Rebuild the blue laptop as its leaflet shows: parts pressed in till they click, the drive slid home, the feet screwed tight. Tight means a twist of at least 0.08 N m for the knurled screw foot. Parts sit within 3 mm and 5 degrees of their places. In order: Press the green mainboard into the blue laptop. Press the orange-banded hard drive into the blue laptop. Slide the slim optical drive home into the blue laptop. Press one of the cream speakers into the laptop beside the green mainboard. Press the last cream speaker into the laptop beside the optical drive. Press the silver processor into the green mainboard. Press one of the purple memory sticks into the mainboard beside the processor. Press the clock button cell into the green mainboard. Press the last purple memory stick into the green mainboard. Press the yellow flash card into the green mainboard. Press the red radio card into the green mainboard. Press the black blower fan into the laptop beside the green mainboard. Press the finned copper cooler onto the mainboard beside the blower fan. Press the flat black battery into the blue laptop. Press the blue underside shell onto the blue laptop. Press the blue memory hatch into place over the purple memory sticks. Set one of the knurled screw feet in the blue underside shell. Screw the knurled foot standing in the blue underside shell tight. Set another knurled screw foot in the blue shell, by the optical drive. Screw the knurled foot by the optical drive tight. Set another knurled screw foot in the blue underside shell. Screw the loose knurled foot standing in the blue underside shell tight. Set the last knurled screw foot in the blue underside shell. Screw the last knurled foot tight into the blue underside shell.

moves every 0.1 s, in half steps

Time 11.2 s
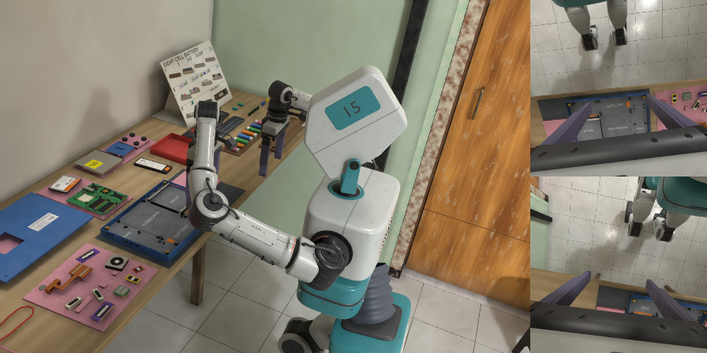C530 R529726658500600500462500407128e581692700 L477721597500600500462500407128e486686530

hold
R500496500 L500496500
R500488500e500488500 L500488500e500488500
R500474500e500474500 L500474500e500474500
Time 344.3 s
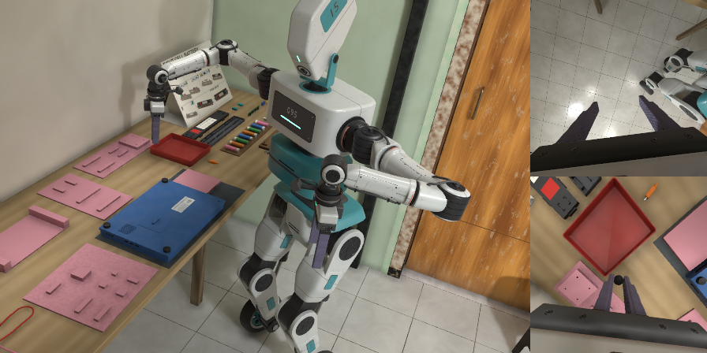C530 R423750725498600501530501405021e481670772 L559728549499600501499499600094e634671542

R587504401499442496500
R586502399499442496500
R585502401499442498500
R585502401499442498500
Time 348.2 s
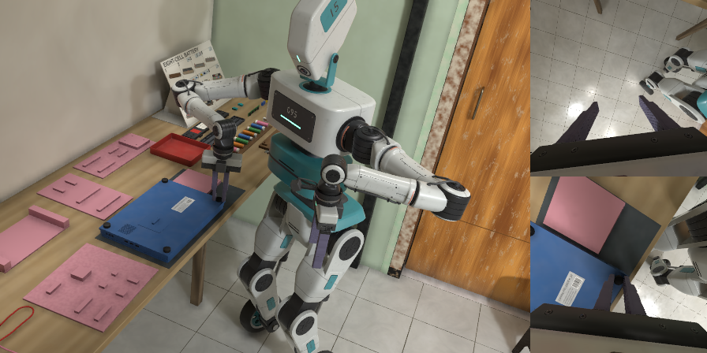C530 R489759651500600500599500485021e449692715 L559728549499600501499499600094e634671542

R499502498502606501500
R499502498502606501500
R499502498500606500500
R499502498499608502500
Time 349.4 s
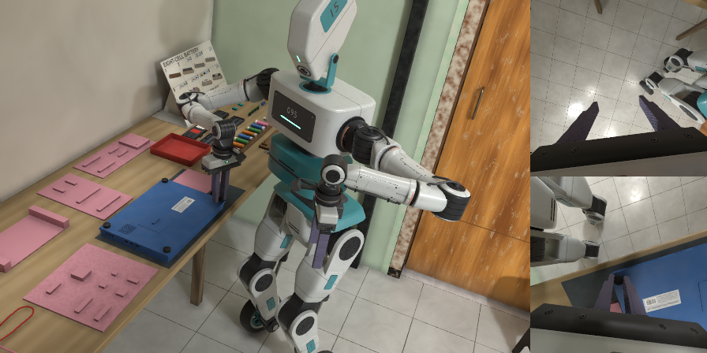C530 R489759651501600500416501445021e454704716 L559728549499600501499499600094e634671542

R498500499499608502500e500498500
R500500500501606502500
R500500500502606501500e499498498
R500500500500606500500e498494501
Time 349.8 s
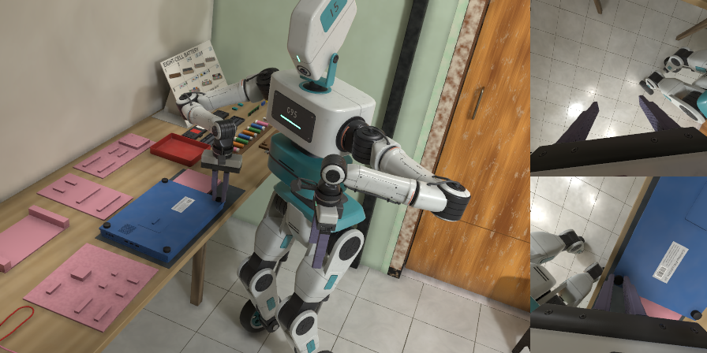C530 R489759651501600500403501523021e454705716 L559728549499600501499499600094e634671542

R500500500500606500500
R500500500500606500500e500498500
R500500500502606501500
R500500500502606501500e501504498
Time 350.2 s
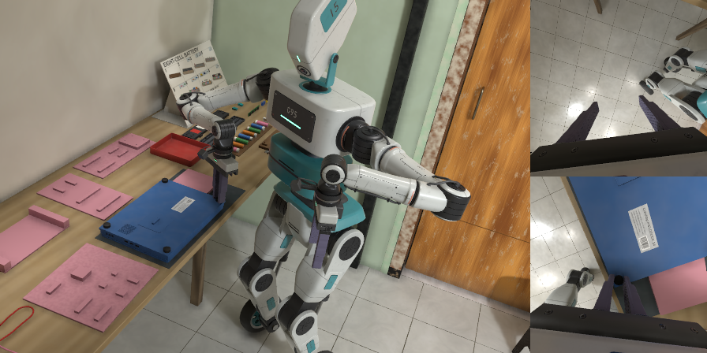C530 R488759651501600500449500586021e454705716 L559728549499600501499499600094e634671542

R500500500501606502500e497494497
R500500500501604502500
R500500500502606501500
R500500500500606500500
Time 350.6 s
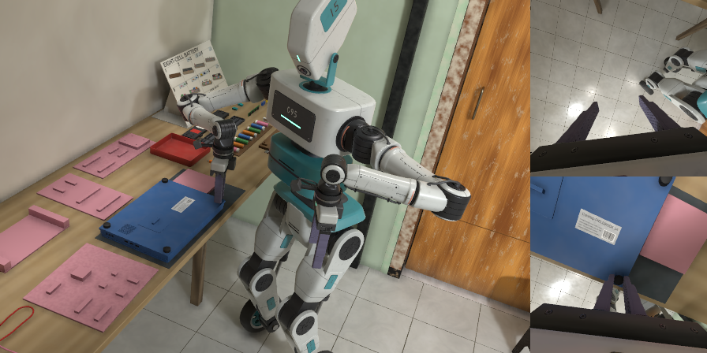C530 R488759651500600500527500596021e455706717 L559728549499600501499499600094e634671542

R500500500500598500500e509518498
R501500498502562501500
hold
hold
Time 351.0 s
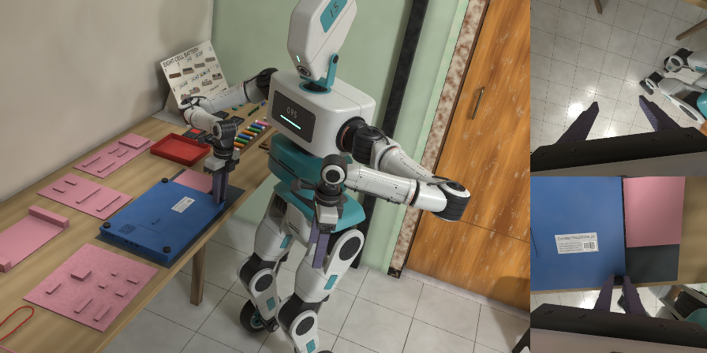C530 R488759651500600501560500580021e456709716 L559728549499600501499499600094e634671542

hold
R501500498499500498514
R501500498499500498508
R501500498500500500500
hold
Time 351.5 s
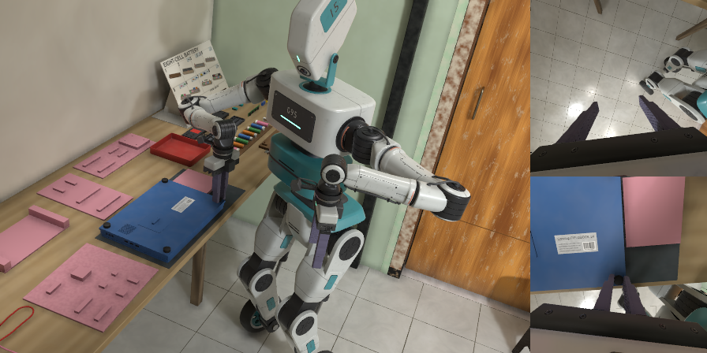C530 R488759651500600500561500580021e456709716 L559728549499600501499499600094e634671542

hold
hold
R499500502500474500500
R499500502500430500500
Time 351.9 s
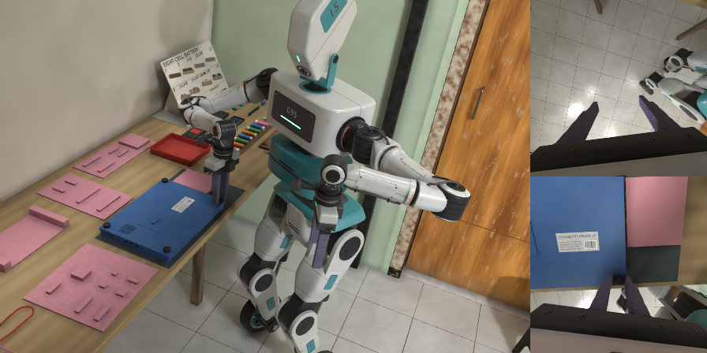C530 R489759651500600500554500584029e456708716 L559728549499600501499499600094e634671542

R500500500500400500500
R500500500501392498500
R500500500499390498500
R500500500498390499500
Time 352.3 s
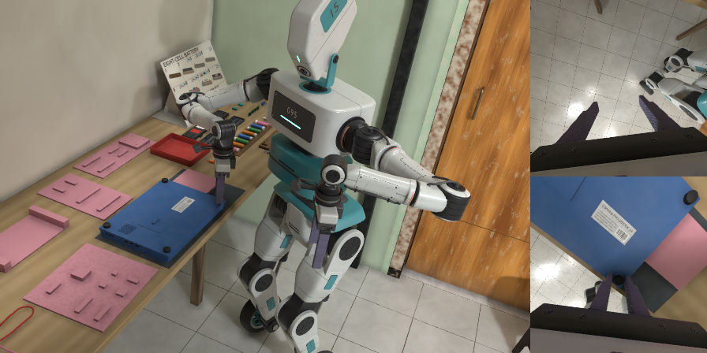C530 R488759651501600500478500598029e454704716 L559728549499600501499499600094e634671542

R500500500500390500500
R500500500500390500500e488474497
R500500500498390499500
R500500500498390499500
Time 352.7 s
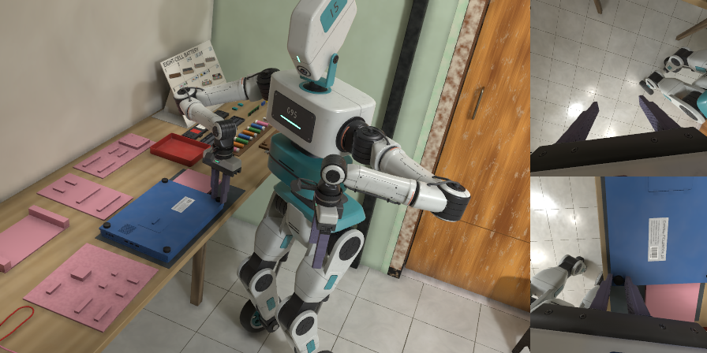C530 R488759651500600500413500549029e451699716 L559728549499600501499499600094e634671542

R500500500500390500500
R500500500500390500500
R500500500501390498500
R500500500501390498500
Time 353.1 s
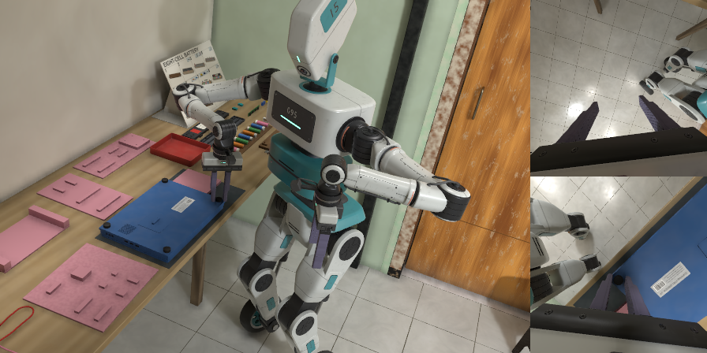C530 R488759651500600501405500469029e450695715 L559728549499600501499499600094e634671542

R500498500498392499500
R500500500500392500500e492478498
R500500500500390500500
R500500500500390500500
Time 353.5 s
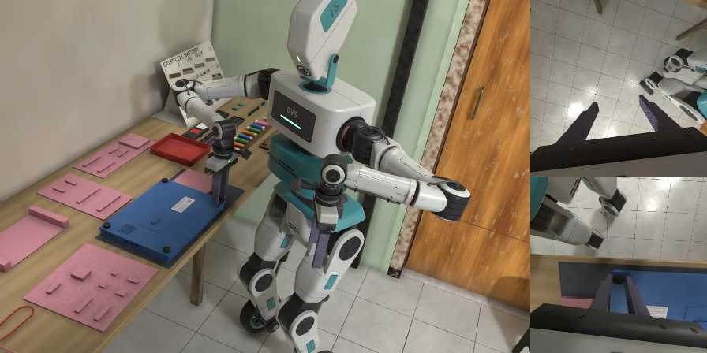C530 R488759651500600500459500409029e449691714 L559728549499600501499499600094e634671542

R500500500501390498500
R500500500501390498500
R500500500500390500500
R500500500498390499500
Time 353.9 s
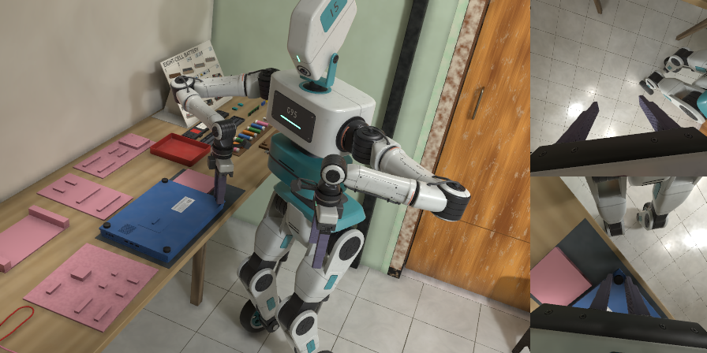C530 R488759651500600500540500408029e448688714 L559728549499600501499499600094e634671542

R500500500500390500500
R500500500500390500500e495480495
R500500500500390500500
R500498500500390500500
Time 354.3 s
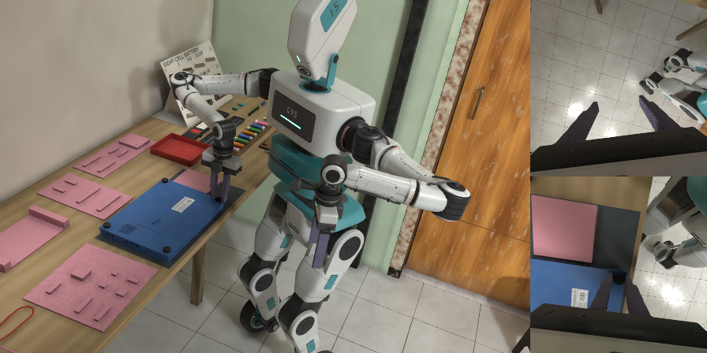C530 R488759651500600500595500468029e447684713 L559728549499600501499499600094e634671542

R500500500500410500500
R500500500500446500500
R500500500500476500500
R500500500500492500500
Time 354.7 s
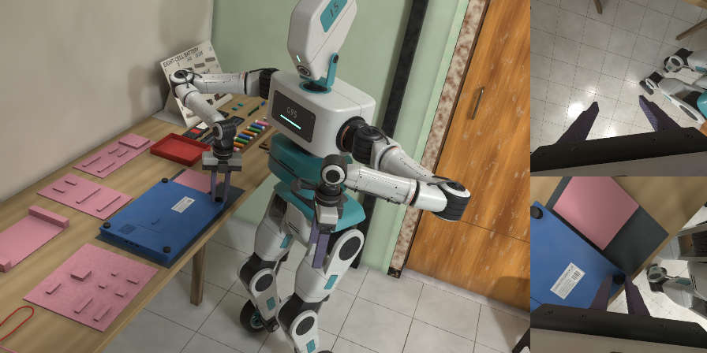C530 R488759651500600500599500514029e447683712 L559728549499600501499499600094e634671542

hold
R500500500500500500500
R500500500500500500481
hold
hold
